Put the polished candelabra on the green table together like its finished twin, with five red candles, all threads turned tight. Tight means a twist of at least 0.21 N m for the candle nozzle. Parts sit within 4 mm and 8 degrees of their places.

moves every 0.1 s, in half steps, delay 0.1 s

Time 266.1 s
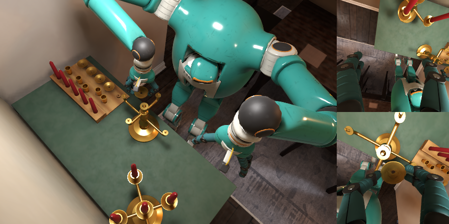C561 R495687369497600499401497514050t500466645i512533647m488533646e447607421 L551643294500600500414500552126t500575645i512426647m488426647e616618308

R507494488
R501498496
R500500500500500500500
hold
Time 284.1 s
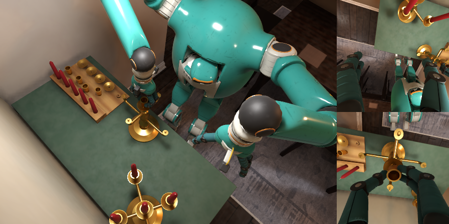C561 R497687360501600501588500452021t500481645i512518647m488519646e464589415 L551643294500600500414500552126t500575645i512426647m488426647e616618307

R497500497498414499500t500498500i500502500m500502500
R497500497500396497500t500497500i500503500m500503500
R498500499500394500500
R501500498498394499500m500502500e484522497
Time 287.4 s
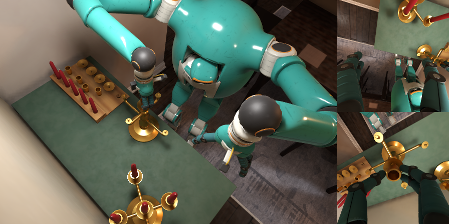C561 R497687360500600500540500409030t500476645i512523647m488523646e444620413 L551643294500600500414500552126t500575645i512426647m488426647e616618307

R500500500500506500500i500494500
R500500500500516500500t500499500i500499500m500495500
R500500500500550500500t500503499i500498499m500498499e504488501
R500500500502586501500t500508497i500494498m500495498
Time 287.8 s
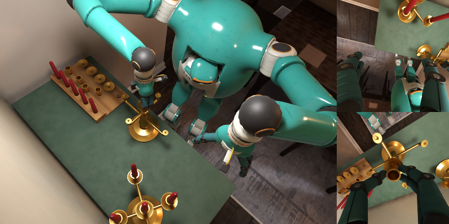C561 R497686360501600500534500406024t500479646i512519647m488519647e444620413 L551643294500600500414500552126t500575645i512426647m488426647e616618307

R500500500502602501500t500512496i500492497m500492497
R503500500500606500500t500508497i500494498m500494498e507484501
R501498498499606502500t500508497i500493498
R501498498500606503500t500509497m500494498
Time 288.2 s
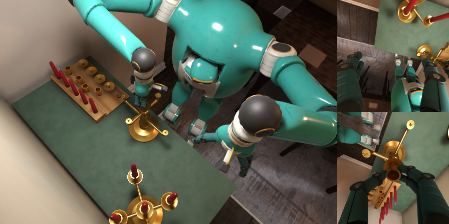C561 R497687360501600501456501410021t500480645i512518646m488518646e446616413 L551643294500600500414500552126t500575645i512426647m488426647e616618307

R501500498502606501500t500508497i500494498e508482499
R503498497500606500500t500509497i500493498
R501498498499606502500t500510497i500492498m500493498
R500498497499606502500t500512496i500491497m500492497e510480501
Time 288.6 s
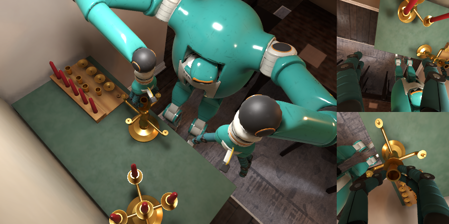C561 R498687360501600501405501469021t500480645i512518646m488518646e448612413 L551643294500600500414500552126t500575645i512426647m488426647e616618308

R500498497502606501500m500491497
R500498497502606501500t500511496i500492497m500492497
R498498496500604503500t500512496i500491497m500491497e510480501
R498498496499604502500
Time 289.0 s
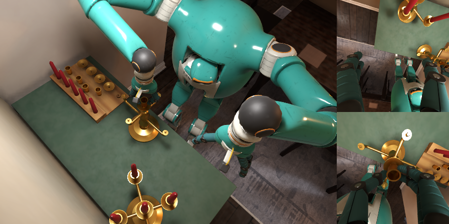C561 R498687359501600501411500546020t500481645i512518646m488518646e450608413 L551643294500600500414500552126t500575645i512426647m488426647e616618307

R497498497499606502500
R497498497502606501500t500511496e510482501
R497498497502606501500
R497498497500606503500e512476502
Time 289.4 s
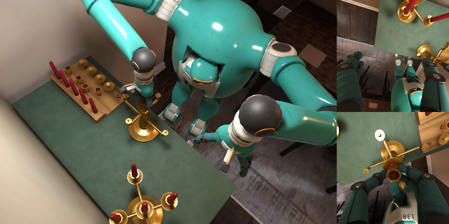C561 R497687359501600501471499596020t500481645i512518646m488518646e452605414 L551643294500600500414500552126t500575645i512426647m488426647e616618307

R497498500500606503500
R497498500502606501500e516474503 Le500498500
R497500500502606501500
R497498500500606503500t500509497i500491497m500492498
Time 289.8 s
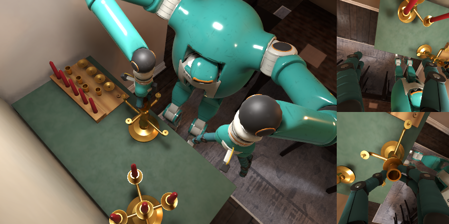C561 R497687359501600501548499587020t500481645i512518647m488519646e455600414 L551644294500600500414500552126t500575645i512426647m488426647e617618307

R497498500500606503500t500510496i500490496m500491497
R499498502500604500500t500511496m500490497e519476503
R499498502500604500500
R499498502502606501500
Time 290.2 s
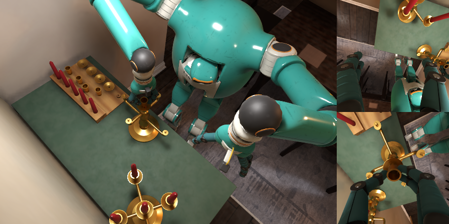C561 R497687359501600500596499527020t500481645i512518646m488519646e458595415 L551643294500600500414500552126t500575645i512426647m488426647e617618308

R499498502502606501500t500507498i500492498m500493498e527472499
R500498503502598501500t500508497i500492497m500492497
R499498502502562501500t500510497i500490497m500491497
R500498500500522500500t500509497i500491497m500492497
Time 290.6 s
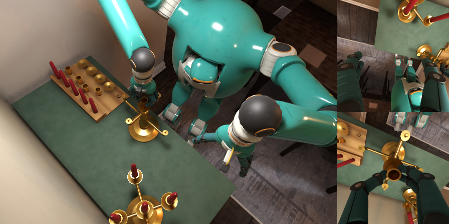C561 R497687360501600501592499461020t500481645i512519647m488519647e463590415 L551643294500600500414500552126t500575645i512426647m488426647e617618308

Rt500507498i500492498m500493498
Rt500507497
Rt500506498i500494498m500495498
R500498500500496500500t500502499i500498499m500498499
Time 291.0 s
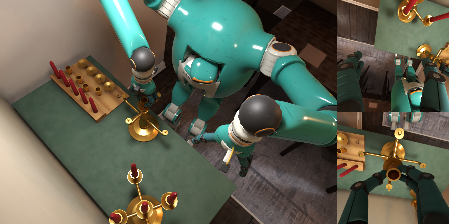C561 R497687360501600500588499452021t500481645i512519647m488519646e463590415 L551643294500600500414500552126t500575645i512426647m488426647e617618308

R499498502500486500500t500499500i500501500m500501500
R498498499500450500500t500498500i500502500m500502500
R498500499500414500500t500497500i500503500m500503500
R498500499498398499500m500503500
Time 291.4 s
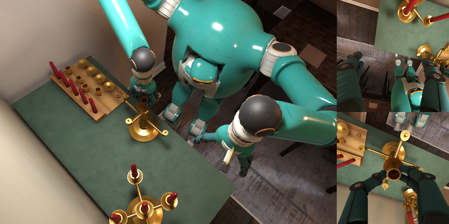C561 R497686359500600501599500486026t500478645i512522647m488521647e460593415 L551643294500600500414500552126t500575645i512426647m488426647e617618308

R500500500500394497500i500501499
R501500498500394497500t500499500m500501500e484522497
R501502498498394499500t500499500
R501500498498394499500
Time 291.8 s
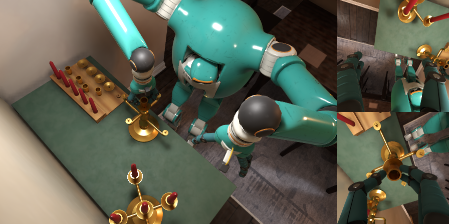C561 R497686359501600501585499553029t500477645i512523646m488523647e457597415 L551643294500600500414500552126t500575645i512426647m488426647e617618308

R501500498500394500500
R501500498500394500500e487518497
R501500498498394499500
R501500498498394499500
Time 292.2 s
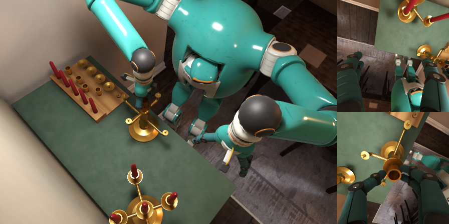C561 R497686359501600500511500599029t500476645i512523646m488523647e453603414 L551643294500600500414500552126t500575645i512426647m488426647e617617308

R502504501501394498500e488520495
R503500500500394497500
R503498500498394499500
R502498501498394499500e492514501
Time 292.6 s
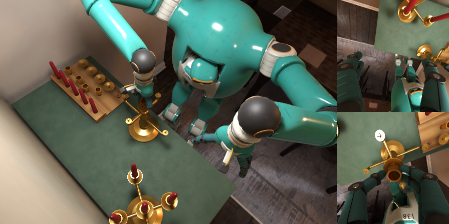C561 R497686359501600500436500577029t500476645i512523646m488523647e450608414 L551643294500600500414500552126t500575645i512426647m488426647e617618307

R500500503498394499500
R502500501498394499500
R502502501501394498500e491516498
R499500502501394498500
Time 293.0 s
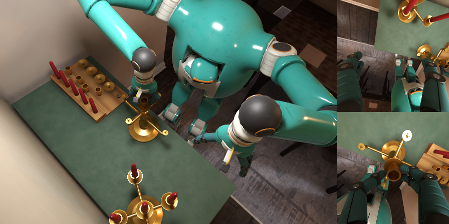C561 R498686359501600500402501518029t500476645i512523646m488523647e448610414 L551643294500600500414500552126t500575645i512426647m488426647e617617308

R500500503498394499500
R500500503498394499500e492512504
R499500502500394500500
R500500500500394500500
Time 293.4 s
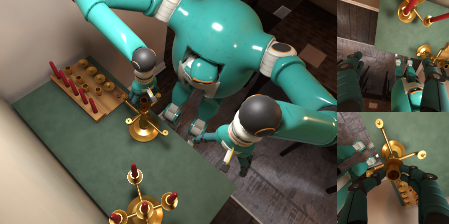C561 R497686360501600500419501442029t500476645i512523646m488523647e447614414 L551643294500600500414500552126t500575645i512426647m488426647e617618307

R500502500500394497500e493518499
R497500500500394497500
R497500500500394500500
R500500500500394500500e496510499
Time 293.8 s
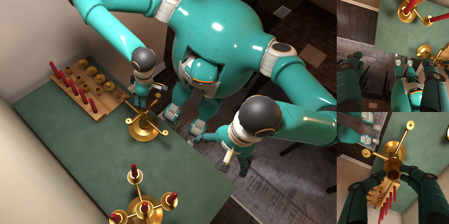C561 R497687360501600500495500400029t500476645i512523646m488523647e445619413 L551643294500600500414500552126t500575645i512426647m488426647e617618308

R500500500501402498500
R498500499501440498500
R500500500500478500500
hold
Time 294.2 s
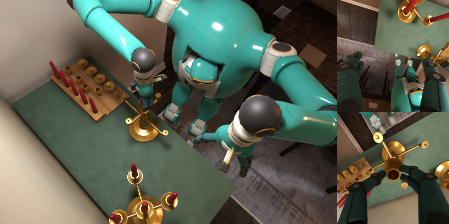C561 R497687360501600501541501409029t500476645i512523646m488523647e445620413 L551643294500600500414500552126t500575645i512426647m488426647e617618308

R500500500
Rt500504500i500497500m500496500
Rt500505500i500496500m500495500
R500500500500502500500t500505500i500496500m500495500
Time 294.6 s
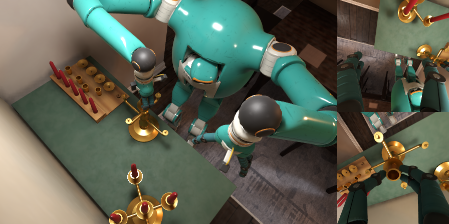C561 R497687360500600501541501409025t500479646i512521646m488520647e445620413 L551643294500600500414500552126t500575645i512426647m488426647e617618308

R500500500500508500500t500499500i500496500m500495500
R500500500500518500500t500503499i500499500m500498499
R500500500500550500500t500508497i500496499m500495498
R502500501500586500500t500513496i500493498m500492497e505484504
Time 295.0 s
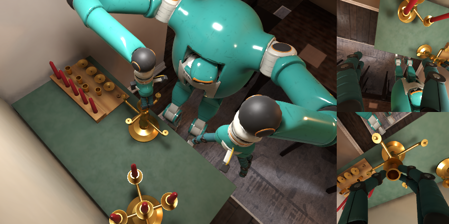C561 R497687360500600501531501405023t500479646i512519647m488519647e445620413 L551643294500600500414500552126t500575645i512426647m488426647e617618308

R503500500500602500500t500514495i500491497m500490497
R503500500500606503500i500491497
R503500497500606503500t500513495m500490497e507484498
R503498497500606500500i500491497
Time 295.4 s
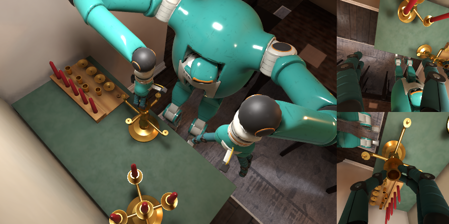C561 R497687360500600501448501415020t500481645i512518646m488518646e446616413 L551643294500600500414500552126t500575645i512426647m488426647e617617308

R503498497500606500500e507482501
R501498496499606502500
R501498496500606503500
R501498496502606501500e511478499
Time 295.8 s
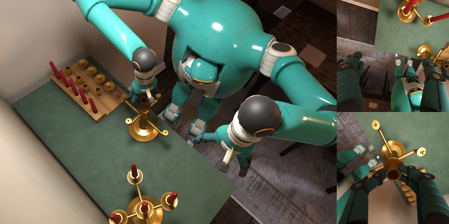C561 R498687360500600501405501468020t500481645i512518646m488518647e447614413 L551643294500600500414500552126t500575645i512426647m488426647e617618307

R501498496500606500500
R498498496499606502500
R498498496499606502500e507482504
R498498496500606503500
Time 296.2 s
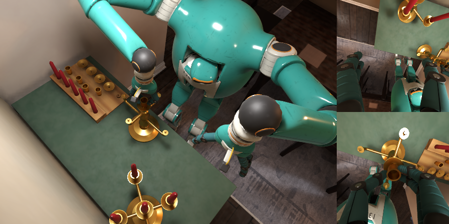C561 R498687359501600501416501554020t500481645i512518646m488518647e449609414 L551643294500600500414500552126t500575645i512426647m488426647e617618308

R498498496502606501500
R497498497502606501500e512478502
R497498497500606503500
R496498499500606503500
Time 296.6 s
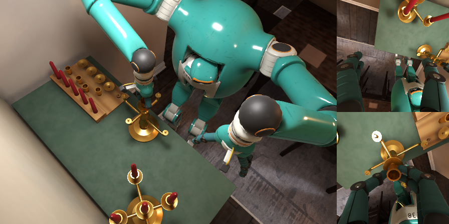C561 R497687359501600501480499598020t500481645i512519646m488518647e452605414 L551643294500600500414500552126t500575645i512426647m488426647e617617308

R496498499499606502500e513478506
R496498499500606503500
R497498500502606501500
R496498502502606501500
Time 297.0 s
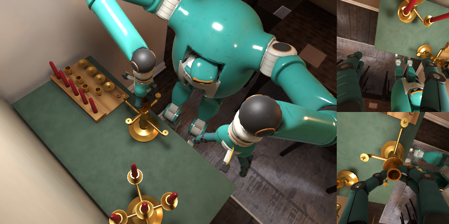C561 R497687359501600501557499582020t500481645i512519646m488519647e454600414 L551643294500600500414500552126t500575645i512426647m488426647e617617308

R496498502500606503500e517474504
R497498503500606503500t500512496m500489496
R497498503502606501500
R499498502502606501500e523472501
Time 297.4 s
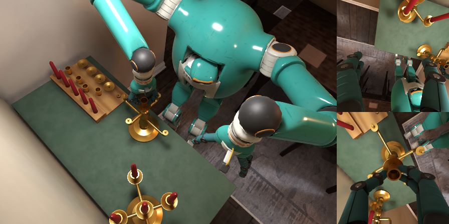C561 R497687359501600500599499517020t500481645i512519646m488519647e458596415 L551643294500600500414500552126t500575645i512426647m488426647e617618307

R500498503502606501500
R500498503502598501500
R500498503500560500500
R499498502500522500500
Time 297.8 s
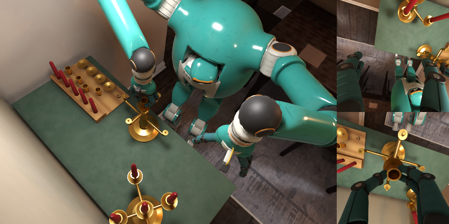C561 R497687360501600501588499453020t500481645i512519647m488518647e462591415 L551643294500600500414500552126t500575645i512426647m488426647e617618308

hold
hold
R500498500500496500500t500509497i500492497m500491497
R500498500500484500500t500503499i500497499m500497499
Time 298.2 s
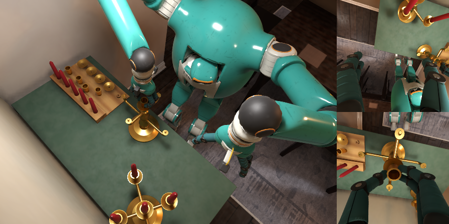C561 R497687360501600501588499452020t500481645i512519647m488518647e462591415 L551643294500600500414500552126t500575645i512426647m488426647e617618308

R500498500500450500500t500499500i500501500m500501500
R500498500498414499500t500498500i500502500m500502500
R498498499498396499500t500497500i500503500m500503500e482522500
R498500499498392499500i500503500m500503500
